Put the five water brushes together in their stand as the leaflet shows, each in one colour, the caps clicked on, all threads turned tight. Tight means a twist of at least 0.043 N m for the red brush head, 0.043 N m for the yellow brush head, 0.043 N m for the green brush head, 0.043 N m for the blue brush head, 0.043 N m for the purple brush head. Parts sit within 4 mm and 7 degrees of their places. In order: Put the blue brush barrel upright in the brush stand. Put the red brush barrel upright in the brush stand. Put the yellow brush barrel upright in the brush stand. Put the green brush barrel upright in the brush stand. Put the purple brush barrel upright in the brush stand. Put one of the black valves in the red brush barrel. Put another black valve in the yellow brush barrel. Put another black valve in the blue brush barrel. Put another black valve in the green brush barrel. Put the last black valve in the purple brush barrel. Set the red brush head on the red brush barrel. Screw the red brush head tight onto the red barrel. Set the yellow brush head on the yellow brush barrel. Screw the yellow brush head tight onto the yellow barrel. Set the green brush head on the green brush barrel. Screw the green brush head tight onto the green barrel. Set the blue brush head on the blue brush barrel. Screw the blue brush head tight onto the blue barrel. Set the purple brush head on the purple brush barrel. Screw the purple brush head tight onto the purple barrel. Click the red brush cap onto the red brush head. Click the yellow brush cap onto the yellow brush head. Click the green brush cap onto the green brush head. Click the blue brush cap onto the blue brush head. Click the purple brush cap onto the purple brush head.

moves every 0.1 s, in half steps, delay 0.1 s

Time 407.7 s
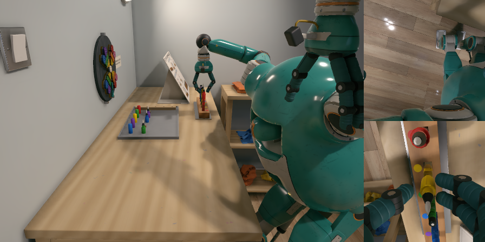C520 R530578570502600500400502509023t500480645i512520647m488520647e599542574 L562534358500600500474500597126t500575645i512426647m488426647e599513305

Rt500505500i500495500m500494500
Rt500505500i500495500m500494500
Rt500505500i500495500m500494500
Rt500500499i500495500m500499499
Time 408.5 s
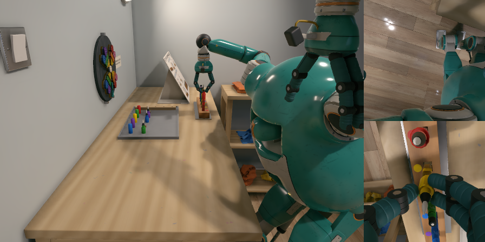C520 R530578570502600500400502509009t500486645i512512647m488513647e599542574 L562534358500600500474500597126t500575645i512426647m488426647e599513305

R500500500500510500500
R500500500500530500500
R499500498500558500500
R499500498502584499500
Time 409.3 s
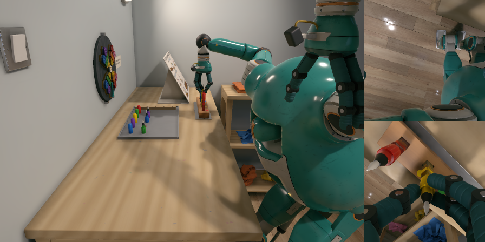C520 R529578570502600498436502577007t500488645i512511646m488512647e601538573 L562534358500600500474500597126t500575645i512426647m488426647e599513305

R497500499502606499500i500489495m500486495e506472494
R497500499503606501500e504496499
R498500501501608502500m500487495
R498500501501608502500
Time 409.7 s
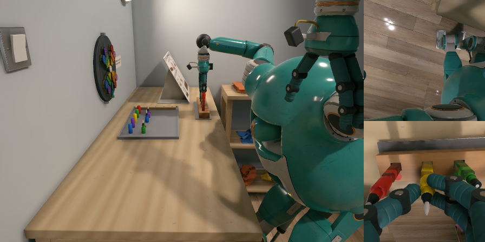C520 R529578569500600498510502599006t500488645i512511646m488511647e602534572 L562534358500600500475500597126t500575645i512426647m488426647e599513305

R500500500502608499500e498506501
R498500501502606499500
R497500503501606502500
R499500503501606502500e503510501
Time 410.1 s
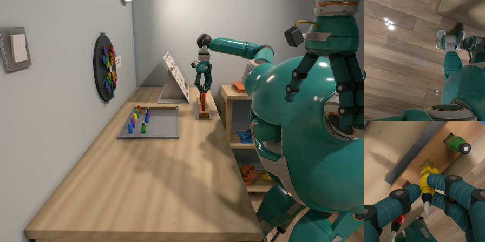C520 R528578570499600499578502562006t500488645i512511646m488511647e602535572 L562534358500600500474500597126t500575645i512426647m488426647e599513305

R501500502503608501500
R501500502502606499500t500513494i500491496m500489495e500496500
R501500502502608499500t500511495i500494498m500490496e500496500
R501502502500608500500e496508501
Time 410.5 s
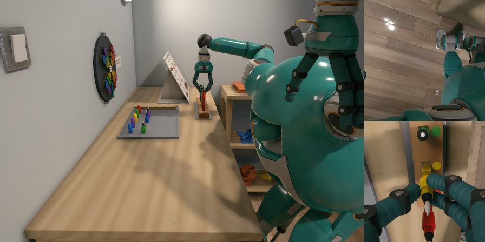C520 R528578570498600501599502488006t500488645i512510646m488512647e603535572 L562534358500600500475500597126t500575645i512426647m488426647e599513305

R501500502500608500500m500488496
R503500501503608501500t500513494i500495498m500485494e501488497
R502500499503590501500t500515493i500495498m500483493e494506502
R500500500502564499500t500510496i500501500m500485494e491514505
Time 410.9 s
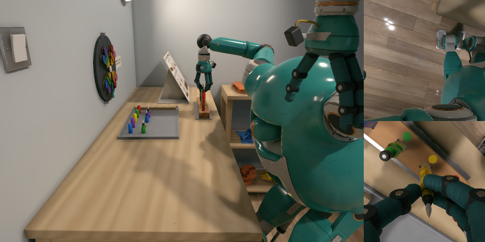C520 R529578571499600502561502421005t500488645i512506645m488514648e602534572 L562534358500600500474500597126t500575645i512426647m488426647e599513305

R500500500500500500500t500511495m500483493e500500500 L500500500
hold
hold
hold
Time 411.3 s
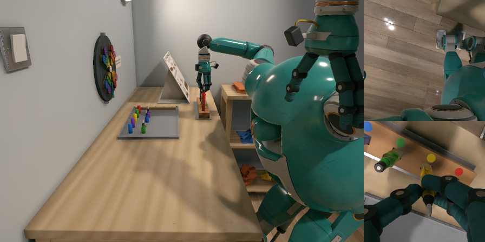C520 R529578571499600502548503412004t500489645i512505644m488515648e602535572 L562534358500600500475500597126t500575645i512426647m488426647e599513305

hold
Rt500512495i500502501m500482492
R500500500500506500500t500513494i500501501m500480492
R500500500500510500500t500514493i500500501m500480491
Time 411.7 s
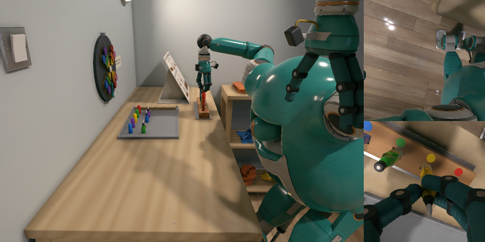C520 R529578571499600502548502413004t500489645i512505644m488515648e602535572 L562534358500600500474500597126t500575645i512426647m488426647e599513305

R500500500500512500500
R500500500500512500500m500479491
hold
R500500500500504500500
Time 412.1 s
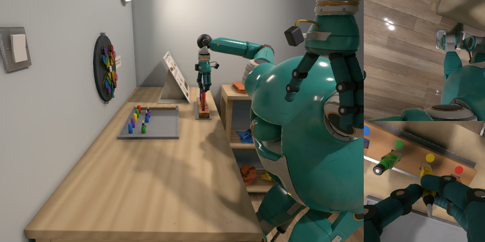C520 R529578571499600502541502409003t500489644i512504644m488515648e602535572 L562534358500600500474500597126t500575645i512426647m488426647e599513305

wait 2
Ri500502501
Rt500511495m500484493
Rt500504499i500501500m500494498
Rt500499500m500501500
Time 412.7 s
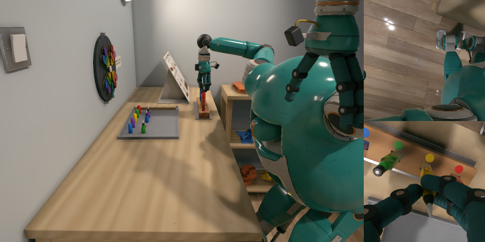C520 R529578571499600502540502408003t500489644i512504645m488515648e602535572 L562534358500600500474500597126t500575645i512426647m488426647e599513305

Rt500498500i500502500m500502500
Rt500497499i500504500m500503499
Rt500496499i500505500m500504499
Rt500493500i500512501m500505499
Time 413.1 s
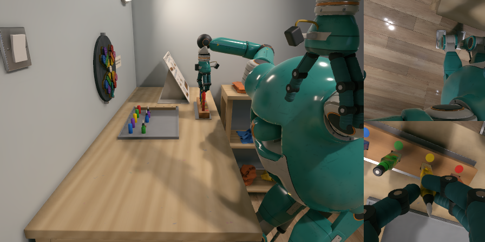C520 R529578571499600502540502408008t500486645i512506644m488517648e602535572 L562534358500600500474500597126t500575645i512426647m488426647e599513305

Ri500511502m500502500
Rt500496501
Ri500504502m500499500
R500498500i500502501
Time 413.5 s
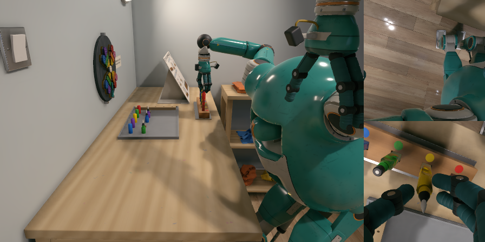C520 R529578571499600502540502408022t500480645i512517646m488521647e602535572 L562534358500600500474500597126t500575645i512426647m488426647e599513305

R500488500
R500474500i500501500
R500458500
R495446498500496500500
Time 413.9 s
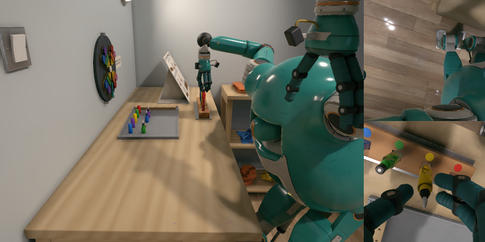C520 R529575571499600502540502408023t500479645i512519647m488520647e602534572 L562534358500600500474500597126t500575645i512426647m488426647e599513305

R481442490500476500500
R464448481499456498500
R450472471499446498500
R444494467499444498500
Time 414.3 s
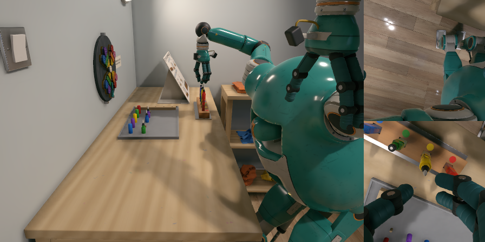C520 R525564569499600502555502416024t500479645i512520647m488520647e596530573 L562534358500600500474500597126t500575645i512426647m488426647e599513305

R444508467499444498500
R448514465497442499500
R452516466497442499500
R455518467499444498500
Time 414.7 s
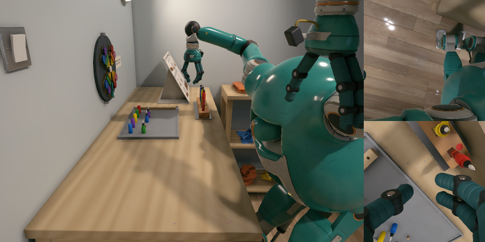C520 R513564561500600501584501446024t500479645i512520647m488520647e582530576 L562534358500600500474500597126t500575645i512426647m488426647e599513305

R457518468500444500500
R459518468500444500500
R463518466499444498500
R465518466499442498500e460492495
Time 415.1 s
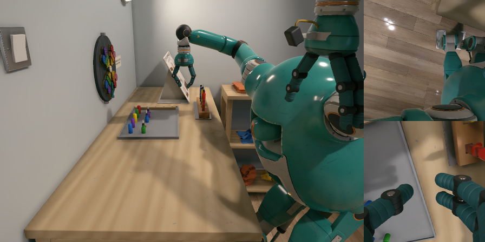C520 R504568554500600501599500486024t500479645i512520647m488520647e572530576 L562534358500600500475500597126t500575645i512426647m488426647e599513305

R466518465497442499500e462494494
R470518464499444498500e464494494
R471518461500444500500
R471516461500444500500
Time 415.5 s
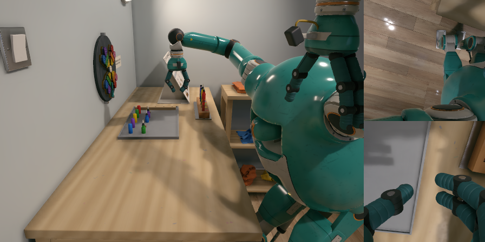C520 R496572547502600501596498529024t500479645i512520647m488520647e562529575 L562534358500600500474500597126t500575645i512426647m488426647e599513305

R471516461499444498500
R473516461499442498500
R473516461500442500500
R475514460500444500500
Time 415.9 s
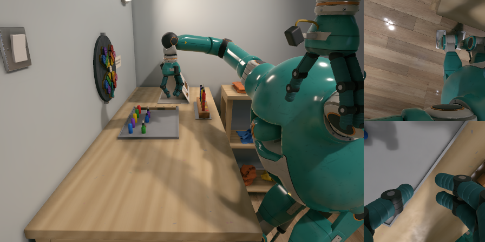C520 R490576538502600502575497566024t500479645i512520647m488520647e554528573 L562534358500600500474500597126t500575645i512426647m488426647e599513305

R475512458500444500500
R473512459499444498500
R473512459499444498500
R472512457500442500500
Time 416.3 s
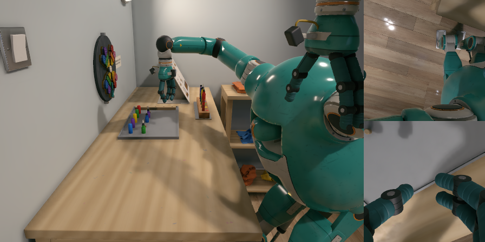C520 R484578530502600503541496591024t500479645i512520647m488520647e545527569 L562534358500600500474500597126t500575645i512426647m488426647e599513305

R469510456500442500500
R468508456500444500500
R467508454500444500500
R466510453500444500500
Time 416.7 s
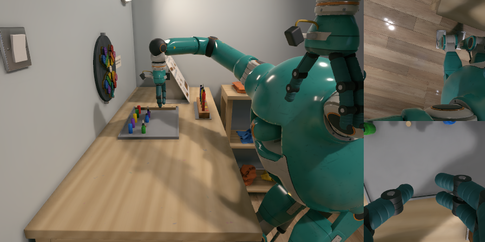C520 R478580520500600504499496600024t500479645i512520647m488520647e536525564 L562534358500600500474500597126t500575645i512426647m488426647e599513305

R464508451500444500500
R459510451500442500500
R457514450500442500500
R457518450500444500500
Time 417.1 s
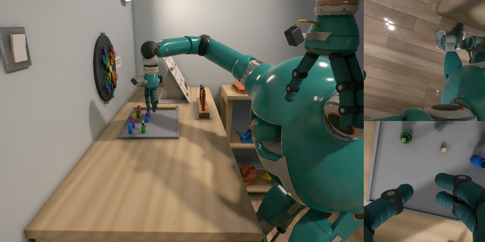C520 R470582510499600505458495591024t500479645i512520647m488520647e526523557 L562534358500600500474500597126t500575645i512426647m488426647e599513305

R466530459501454502500
R477542472501468502500
R489542487500482500500
R497532497498494501500
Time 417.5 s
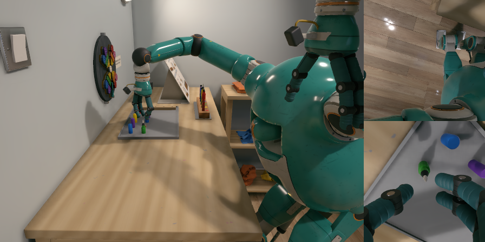C520 R462589501497600505430494571024t500479645i512520647m488520647e518523549 L562534358500600500475500597126t500575645i512426647m488426647e599513305

R501518502
hold
R500500500
hold
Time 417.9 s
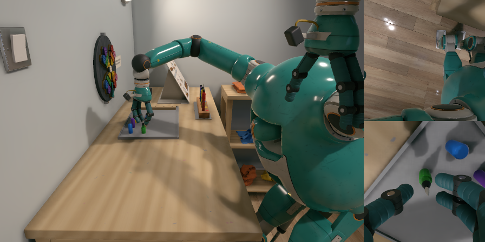C520 R462593500497600504428495569024t500479645i512520647m488520647e517523549 L562534358500600500474500597126t500575645i512426647m488426647e599513305

Rt500497501i500503500m500503500
R500502500
R502504499t500497500
R502508499e501492497
R500510500
R500510500
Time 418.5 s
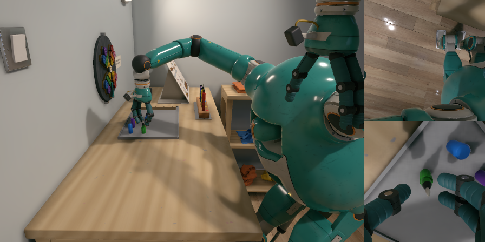C520 R462594500496600504428495569030t500476646i512522647m488523647e517523548 L562534358500600500474500597126t500575645i512426647m488426647e599513305

R500512500
R500512500
R500512500
R500512500
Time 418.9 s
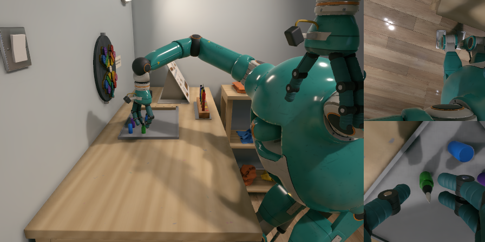C520 R462597500496600504428495569030t500476646i512522647m488523647e517523548 L562534358500600500474500597126t500575645i512426647m488426647e599513305

R500512500
R500512500
R500512500
R500510500
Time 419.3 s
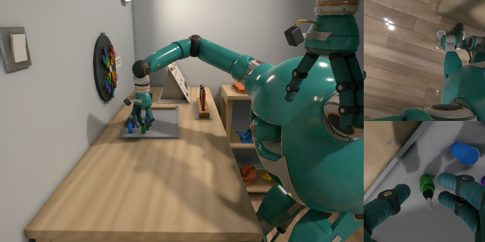C520 R462599500497600504428495569030t500476646i512522647m488523647e517523548 L562534358500600500474500597126t500575645i512426647m488426647e599513305

R500508500
hold
hold
Rt500501500i500499500m500498500
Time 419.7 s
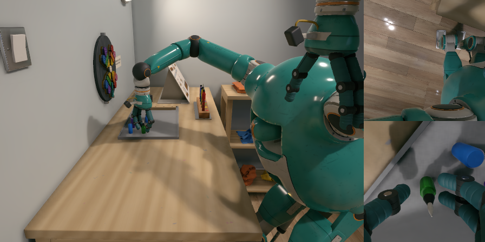C520 R462601500497600504428495569030t500476646i512522647m488523647e516524548 L562534358500600500474500597126t500575645i512426647m488426647e599513305

Rt500505500i500494500m500494500
hold
Rt500505500i500494500m500494500
Rt500505500i500494500m500494500
Rt500505500i500494500m500494500
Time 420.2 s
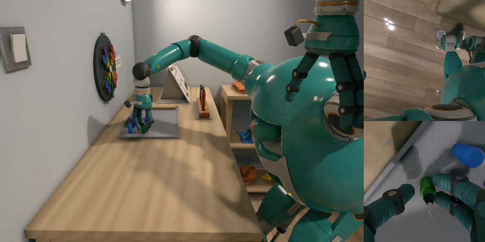C520 R462601500497600504428495569018t500481645i512516647m488517647e516524548 L562534358500600500474500597126t500575645i512426647m488426647e599513305

Rt500505500i500494500m500493500
Rt500505500i500494500m500496499
Rt500500499i500494500m500499499
Rt500504499i500497499m500495498
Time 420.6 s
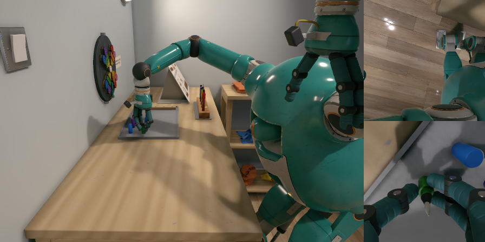C520 R462601500496600504428495569009t500485646i512511648m488513648e516524548 L562534358500600500474500597126t500575645i512426647m488426647e599513305

Rt500509497i500494497m500491497
Rt500511496i500494496m500490496
Rm500491497
R500492500
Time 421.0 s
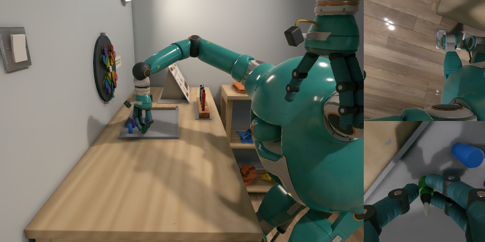C520 R462601500496600504428495569007t500486646i512509646m488512647e516524548 L562534358500600500474500597126t500575645i512426647m488426647e599513305

R500480500t500509496
R501464502
R503448503500498500500
R514438516500494500500
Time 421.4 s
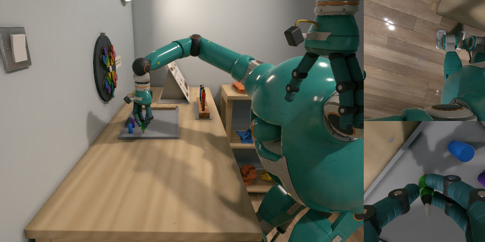C520 R462595501496600504428495569007t500487645i512509646m488512647e517523548 L562534358500600500474500597126t500575645i512426647m488426647e599513305

R530434538500492500500
R546436558500490500500
R554442570499486498500t500510496i500493498m500489496
R558446575499486498500t500511495i500492497m500488495
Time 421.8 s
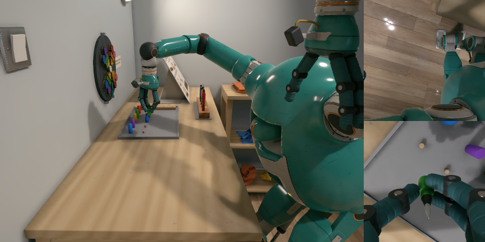C520 R469581510495600503423494564007t500487645i512509646m488512647e526522556 L562534358500600500474500597126t500575645i512426647m488426647e599513305

R561448576501486497500t500512495
R561446576502486499500m500488495
R558444575502486499500e565526539
R556440576501488497500
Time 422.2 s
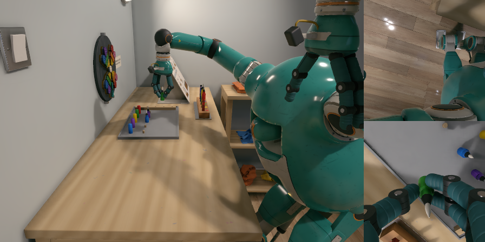C520 R483570526495600503417494555007t500487645i512509646m488512647e541528568 L562534358500600500474500597126t500575645i512426647m488426647e599513305

R556436574501490497500
R550442565
R546452558499498498500e544498512
R540458554e556470508
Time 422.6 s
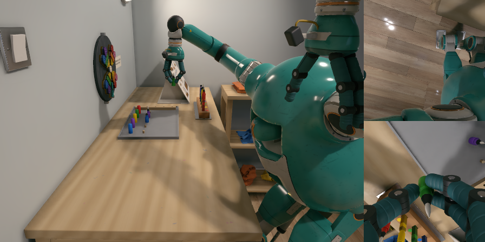C520 R494557541495600502414494550007t500487645i512509646m488512647e552534574 L562534358500600500474500597126t500575645i512426647m488426647e599513305

R547460560t500510496i500494497m500490496e568462506
R557460571t500509497i500495498m500491497e580468506
R565474581e588476503
R566492585t500509496e590492502
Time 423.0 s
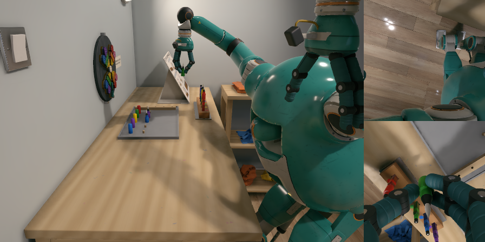C520 R506549555495600502414495550007t500486645i512509646m488512647e567528575 L562534358500600500475500597126t500575645i512426647m488426647e599513305

R565514583e587512501
R565530581e580524499
R561544576
R556552567
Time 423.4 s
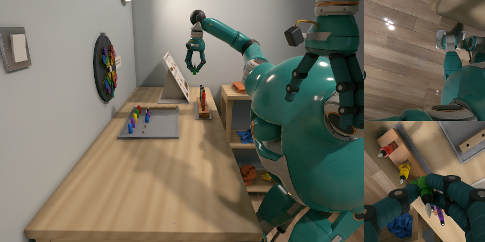C520 R520553573495600502414495550007t500487645i512509646m488512647e586529575 L562534358500600500474500597126t500575645i512426647m488426647e600513305

R544554552t500510496i500494498m500489496
R533554539t500509496m500490496
R519546523
R508536512
